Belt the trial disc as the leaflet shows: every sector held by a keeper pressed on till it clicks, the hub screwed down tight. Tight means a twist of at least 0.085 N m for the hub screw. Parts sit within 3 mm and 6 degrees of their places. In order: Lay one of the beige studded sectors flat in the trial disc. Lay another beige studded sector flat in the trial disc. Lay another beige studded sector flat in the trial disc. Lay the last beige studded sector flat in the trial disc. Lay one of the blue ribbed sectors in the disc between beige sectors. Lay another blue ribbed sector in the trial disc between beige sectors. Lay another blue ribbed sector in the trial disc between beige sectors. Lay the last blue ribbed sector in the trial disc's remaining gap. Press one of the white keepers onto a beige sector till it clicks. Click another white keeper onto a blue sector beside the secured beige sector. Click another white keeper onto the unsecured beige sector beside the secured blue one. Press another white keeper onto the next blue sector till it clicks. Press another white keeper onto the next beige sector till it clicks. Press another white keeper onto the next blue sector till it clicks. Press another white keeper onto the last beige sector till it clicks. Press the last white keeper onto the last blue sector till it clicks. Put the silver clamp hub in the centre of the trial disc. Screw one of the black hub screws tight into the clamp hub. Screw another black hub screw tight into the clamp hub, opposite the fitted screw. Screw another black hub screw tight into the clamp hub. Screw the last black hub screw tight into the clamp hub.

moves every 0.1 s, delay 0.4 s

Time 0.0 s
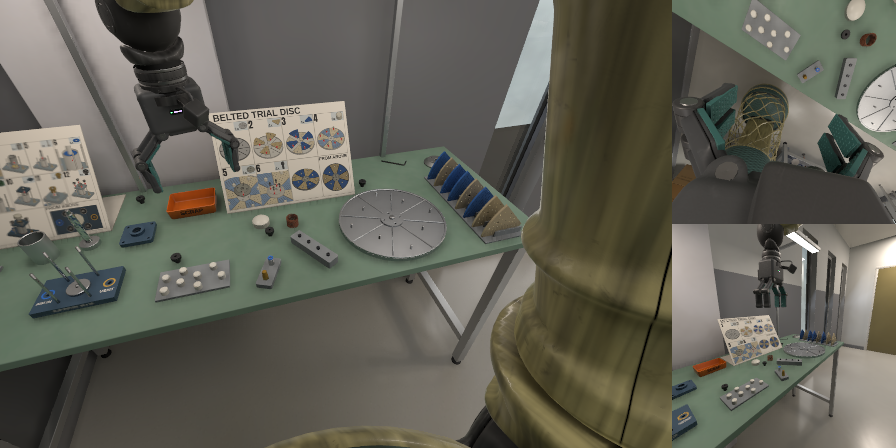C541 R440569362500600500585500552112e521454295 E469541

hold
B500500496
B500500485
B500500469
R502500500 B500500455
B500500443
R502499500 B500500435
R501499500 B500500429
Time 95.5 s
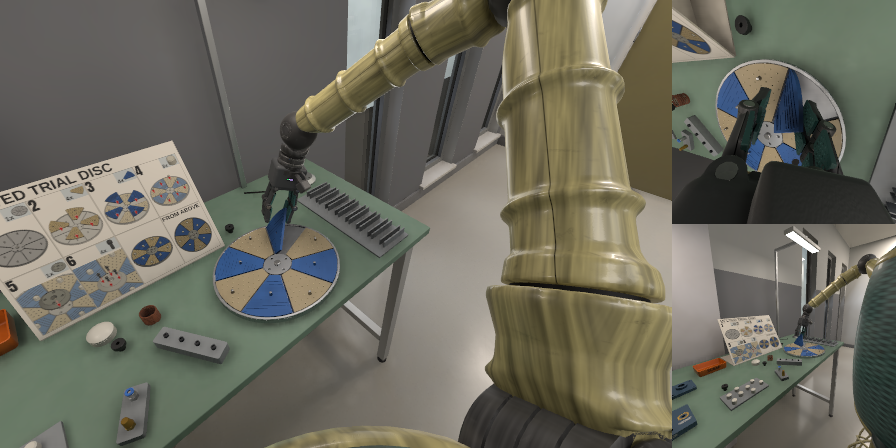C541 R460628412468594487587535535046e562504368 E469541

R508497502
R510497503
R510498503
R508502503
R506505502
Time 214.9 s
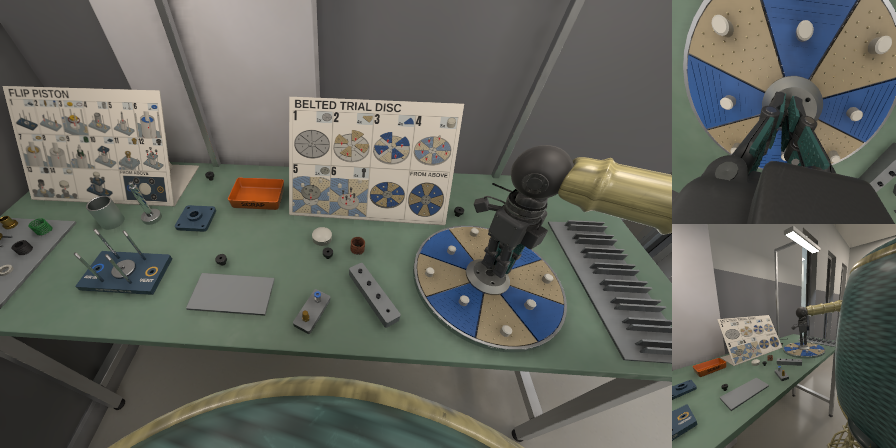C547 R587634350504600493412501452008e673562273 E517547

R492500502500552500500e500501500
R492500503500551500500e501500499
R493500505500552500500e501500499
R494500506500552500500e501498498
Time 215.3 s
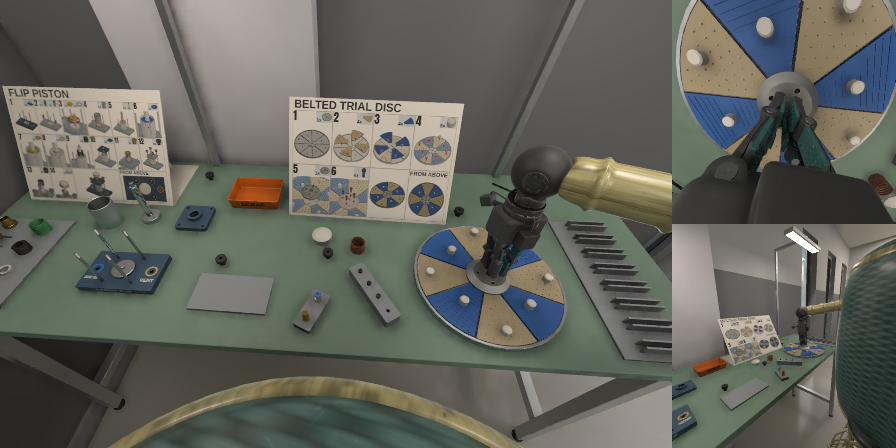C547 R585634349500600492400500505007e673562273 E517547

R495500507500552500500e501498498
R497500508501552500500e501498497
R498500508501552500500e501497497
R500500508500552500500e500498499
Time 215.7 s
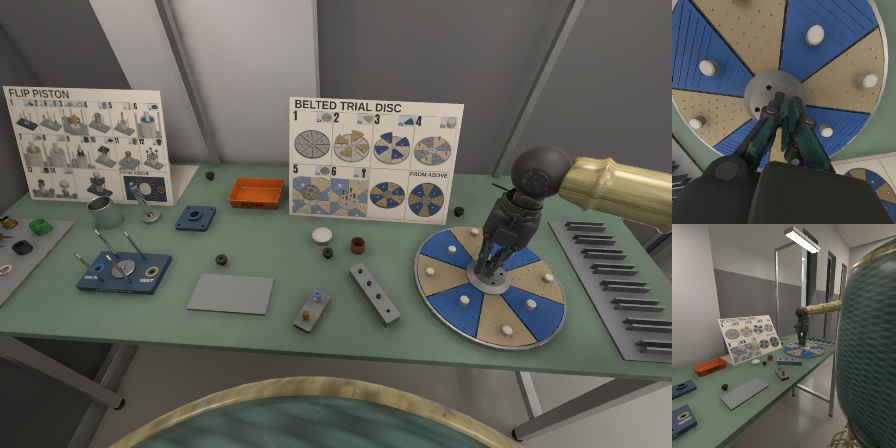C547 R582634351494600494431500572007e673561273 E517547

R501500508500552500500e500497499
R503500508500552500500e500498499
R504500507500551499500e500499500
R505500506500551499500e500497500
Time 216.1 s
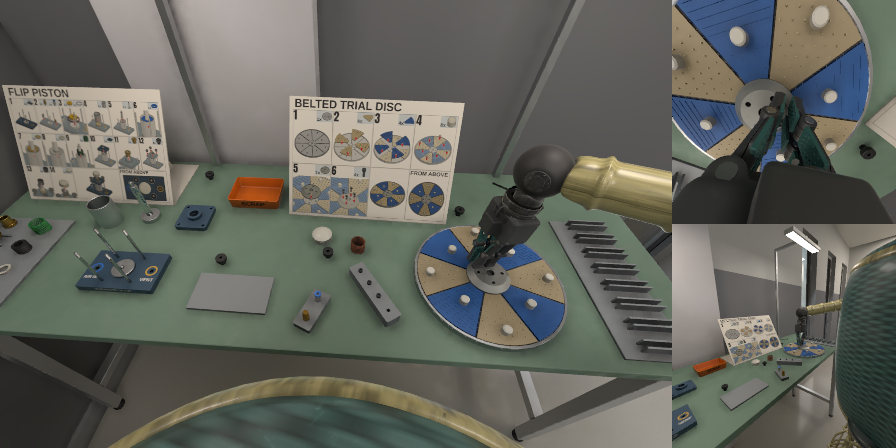C547 R580634354491600500500500600008e673560273 E517547

R507500505500551500500e499497500
R507500504500551500500e499496500
R508500502500551499500e499496501
R508500501499552499500e499497502
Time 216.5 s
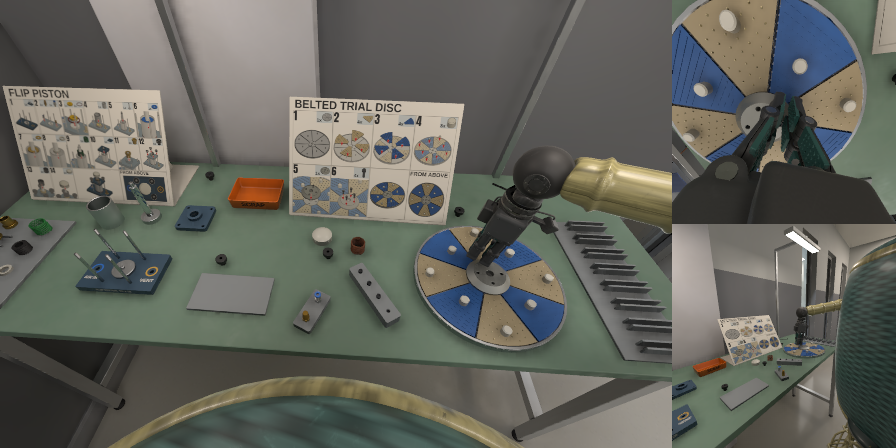C547 R582635357493600507569500572008e673560273 E517547

R508500499499552500500e499496501
R508500497500552500500e499496500
R507500496500551499500e499499502
R506500494499551499500e499500503
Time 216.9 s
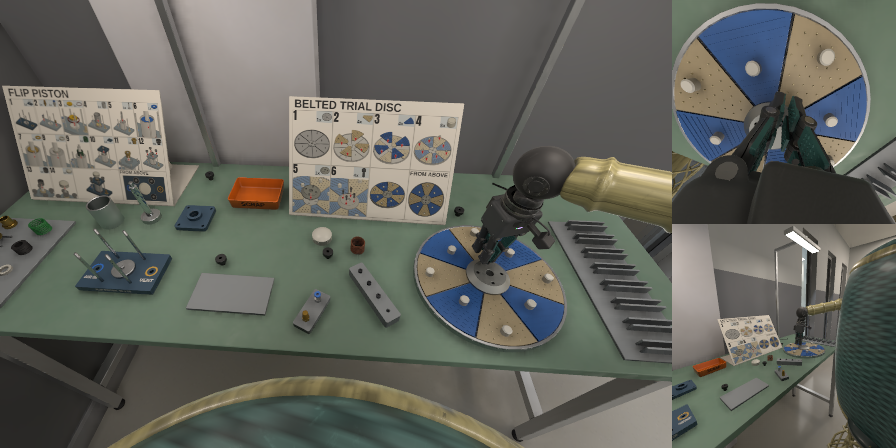C547 R585635359499600510600501504008e673558273 E517547

R505500493499551500500e499498502
R504500492499551500500e499496501
R503500493499546500500e499497501
R501500493500539500500e499499501
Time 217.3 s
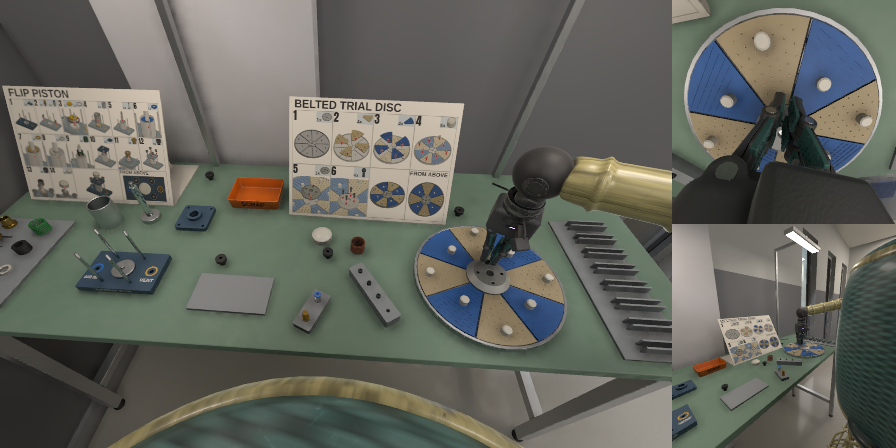C547 R588635357506600508575501433008e672558273 E517547

R500500496500525500500e500501501
R500500498499510500500
hold
hold
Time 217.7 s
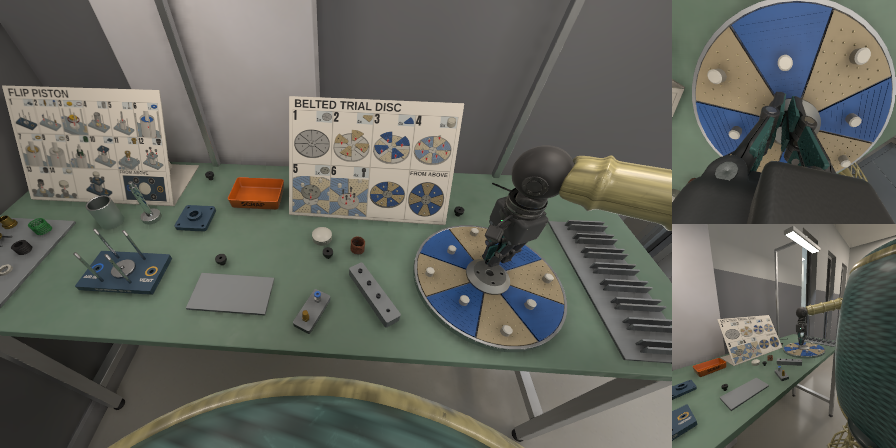C547 R590635354509600503511502401008e672557273 E517547

R500500500500499500515
R500499501500496500508
R499499502500484500500
R498500505500471500500e500500500
